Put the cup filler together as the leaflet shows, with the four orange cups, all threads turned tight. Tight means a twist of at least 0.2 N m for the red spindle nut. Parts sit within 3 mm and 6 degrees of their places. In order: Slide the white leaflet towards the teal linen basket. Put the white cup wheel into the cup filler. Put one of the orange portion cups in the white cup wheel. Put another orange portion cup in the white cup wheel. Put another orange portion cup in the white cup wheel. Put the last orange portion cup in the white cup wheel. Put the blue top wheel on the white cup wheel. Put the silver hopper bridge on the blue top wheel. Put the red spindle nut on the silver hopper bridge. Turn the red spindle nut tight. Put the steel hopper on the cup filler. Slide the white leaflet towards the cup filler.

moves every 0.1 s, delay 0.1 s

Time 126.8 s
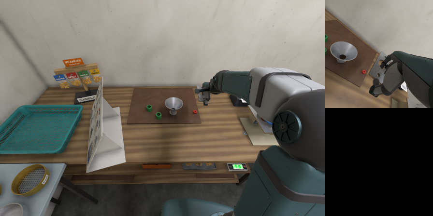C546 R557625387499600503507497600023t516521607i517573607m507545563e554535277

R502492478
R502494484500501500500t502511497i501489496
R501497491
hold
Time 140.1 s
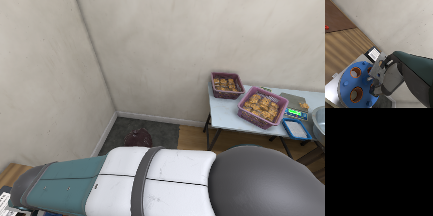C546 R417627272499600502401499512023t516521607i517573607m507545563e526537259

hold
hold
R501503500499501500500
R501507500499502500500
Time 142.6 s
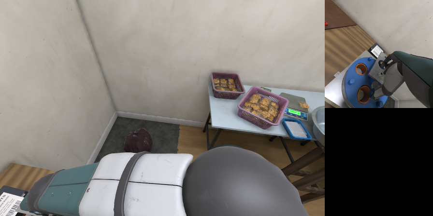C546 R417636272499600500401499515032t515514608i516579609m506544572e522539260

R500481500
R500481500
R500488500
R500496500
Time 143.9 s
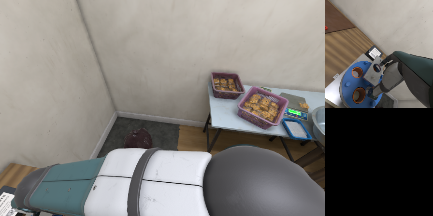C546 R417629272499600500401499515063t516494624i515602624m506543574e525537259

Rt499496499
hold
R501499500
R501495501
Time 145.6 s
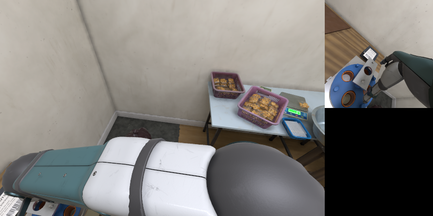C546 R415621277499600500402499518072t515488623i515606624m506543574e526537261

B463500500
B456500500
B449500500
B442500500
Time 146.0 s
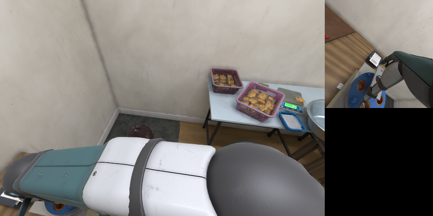C546 R415621277499600500402499518072t515488623i515606624m506543574e526537263

B437500500
B433500499
B430500499
B429500499
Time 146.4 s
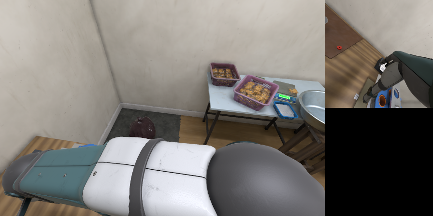C546 R415621277499600500402499518072t515488623i515606624m506543574e526537264

B429500500
B430500500
B432500500
B436500500
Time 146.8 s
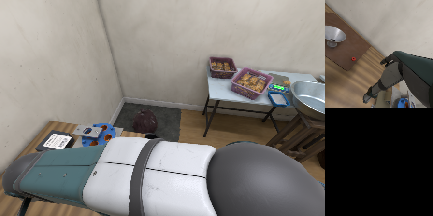C545 R415621277499600500402499518072t515488623i515606624m506543574e526537261

B441500500
B448500500
B455500500
B463500500
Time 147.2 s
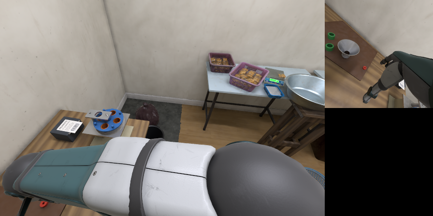C545 R415621277499600500402499518072t515488623i515606624m506543574e526537263

B471500500
B480500500
B490500500
hold
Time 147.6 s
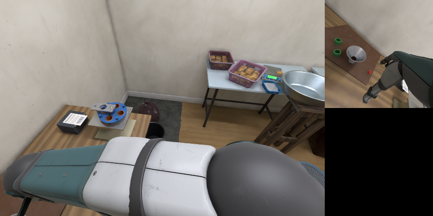C545 R415621277499600500402499518072t515488623i515606624m506543574e526537261

hold
hold
hold
hold
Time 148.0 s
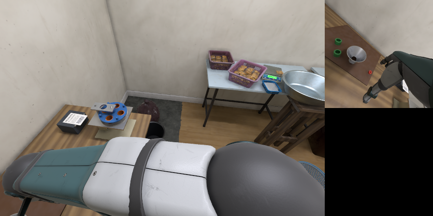C546 R415621277499600500402499518072t515488623i515606624m506543574e526537260

R500501501t500503501i500499500
R497506503500501500500t500514502i500489502
R494513507499502501500i500487501
R492518510497505502500t500512501i500485501
R491519512495509503500t500506500i500488500
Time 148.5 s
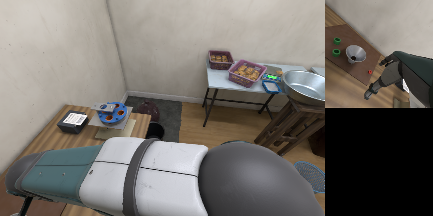C546 R413625279498600499402498521054t515499625i515593625m506543574e522539262

R492520513494512505500i500488500
R492521514493513506500t500502498i500488500
R493521514492514507500t500507499i500494500
R494520514491515507500t500510500i500495500
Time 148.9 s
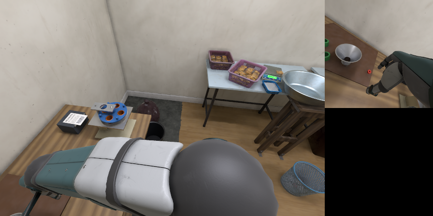C546 R409632283492599492407495535042t515504625i515580625m506543574e518541263

R495519514491515507500t500511500i500497500
R496518514491514507500t500499500i500498500
R496517514491514508500t500504499i500492499m500500499
R496518514491514508500t500503500i500499500m500500501
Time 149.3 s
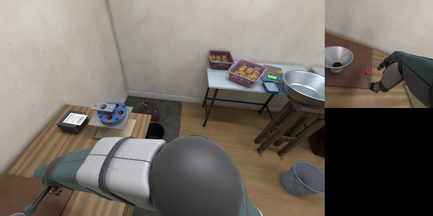C546 R406640288479596481417493555030t515514625i515576625m506543574e513543266

R495518514491513508500
R493518514490513508500t500502500i500500501
R491519513490513508500t501509499i501491499m500501498
R490520513490513508500t500501500i500499500m500501500
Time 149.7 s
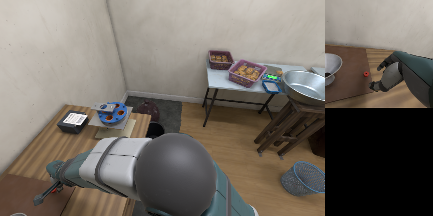C546 R403648294464590474430493572026t515517625i515574626m506543574e508547269

R488522512490512508500t499500500i500503500
R486524511491511508500t499498500
R484527508493508506500
R482528506495505504500
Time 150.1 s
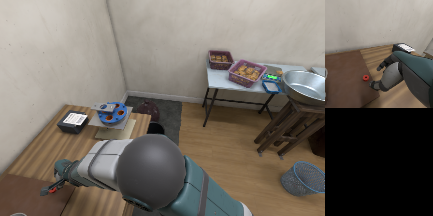C546 R397657298450580468444498583024t515519624i516574626m506544574e500554273

R484524502497502503500
R488519500
R494510499
R498503500
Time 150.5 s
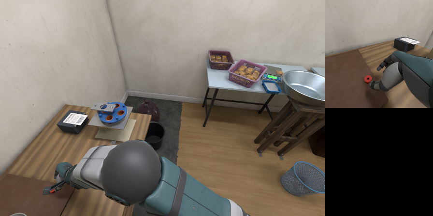C546 R390667299445576466448500586025t515519624i516574626m506544574e492563275

hold
hold
hold
R497505498500499500500
R493511495
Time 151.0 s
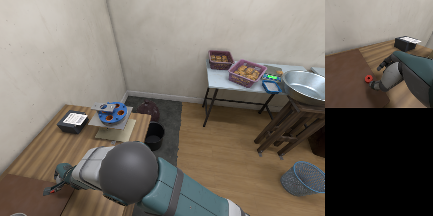C546 R389668299445576466448500585025t515519624i516574626m506544574e491563276

R490515494500498500500
R489515494500498500500i499499500
R490514494500498500500t500504500i500495499m500500499
R492511495t500503500i500497500m500499500
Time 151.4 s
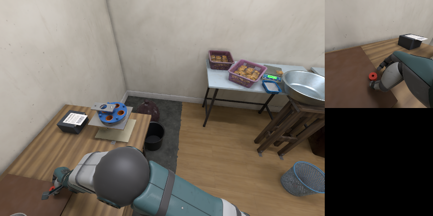C546 R385674296446577465446500584024t515519624i515574626m506544574e487568275

R496506497t500504500i500496500
Rt500499500i500501500m500500501
Rt500500501i499500500
R500500500t500504500i500494500
Rt500501500i500497500
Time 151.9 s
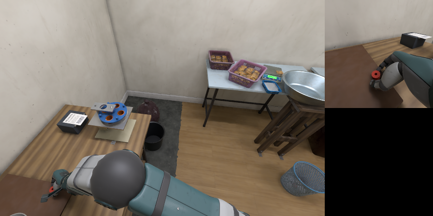C546 R384676295446576465445500584020t515523624i515571625m506543574e485571275

Rt500506499i501494499m500500499
Rt500510498i501491498m500500497
Rt500511498i501490498
Rt500507499i500494499m500500497
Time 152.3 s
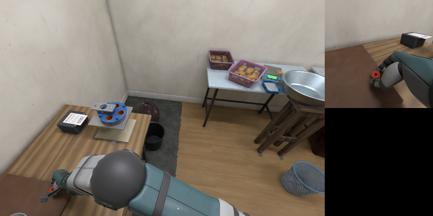C546 R384677295446576465445500584012t516527624i516565625m506543573e485571275

Rt500505499i500495499m500500497
Rm500500497
Rt501507499i501493499m500500497
Ri501493498m500500497
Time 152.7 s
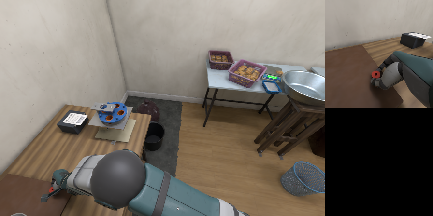C546 R384676295446576465445500584011t515528624i516564625m506543568e485571275

Rm500500497
R500499500t500508498i501492498m500500497
R502492501m500500497
R504483504t500509498m500501498
R510475508500502500500i501491498m500501498
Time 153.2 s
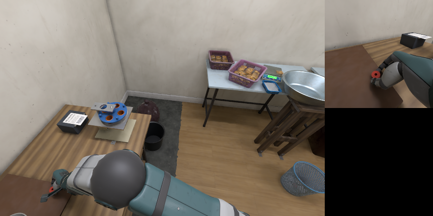C546 R384675295446576465445500584010t515529624i516564625m506544565e485570275

R515470513500503500500m500501499
R520465518500504500500
R523462522500505500500t501509498i501490497
R525460525500505500500t501510498
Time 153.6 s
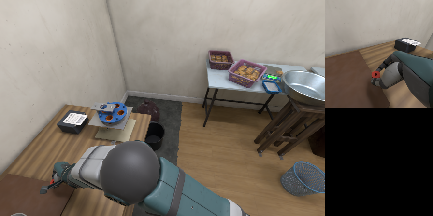C546 R390663301445576467449500586011t515529624i516564626m506545563e493561276

R526461528500506499500
R524462532500507500500
R521464535500507500500
R519465537500507500500
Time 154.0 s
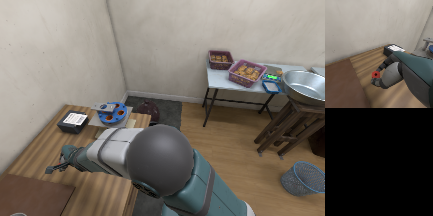C546 R401645315441576473458500591011t515529624i515564625m506545563e508549276

R518464537500507500500
R519463536500507500500
R521463536500507500500
R523465538500508500500
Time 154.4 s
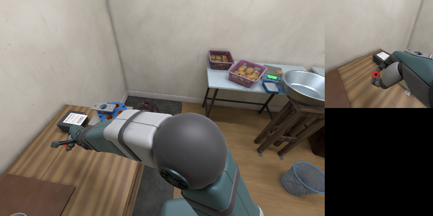C546 R408629330439576479468500595011t515529624i515564625m506545563e517544277

R524470540500508500500
R526478542500508499500
R528486545500509499500
R529494547500510500500
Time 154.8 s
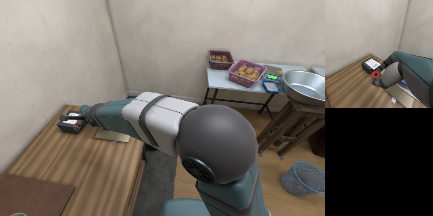C546 R418618347437577486479500598011t515529624i515564625m506545563e523542279

R529501547500510500500
R529507546500509500500
R528510544501509500500
R525512539501507500500
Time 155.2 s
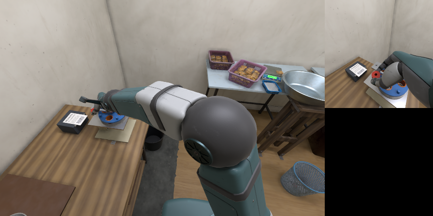C546 R429619367436576495493501600011t515529624i515564625m506545563e524543285

R521513533501506500500
R516512525500505500500
R512511517500503500500
R506506509
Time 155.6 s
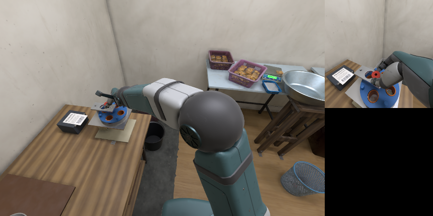C546 R436624378436576500500500600011t515529624i515564625m506545563e524546290

R503502503500501500500
hold
R501499500
hold
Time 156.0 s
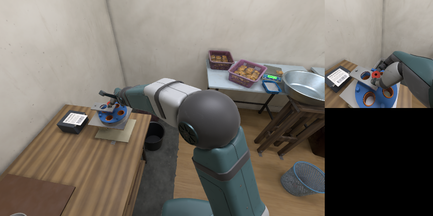C546 R437625381436576501502501600011t515529624i515564625m506545563e524546291

hold
R500502501
R499504502500501501500
R499505501
R500506500
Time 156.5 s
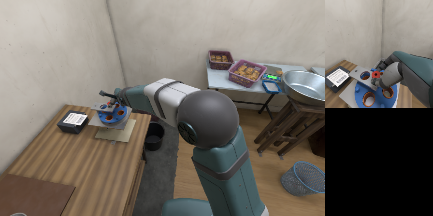C546 R437626381435576501502501600011t515529624i515564625m506545563e523547292

R500506500
R500507500
hold
hold
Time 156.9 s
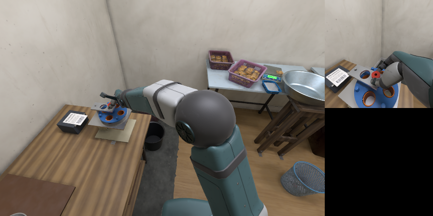C546 R437628381435576501502501600011t515528625i515564625m506545563e522548292

hold
Rt501508498i501493498
Rt500503499i500498499
Rt500499500i500501500
Rt500497500i500503500
Rt500495500i500505500
Rt501493500i500507500m500499505
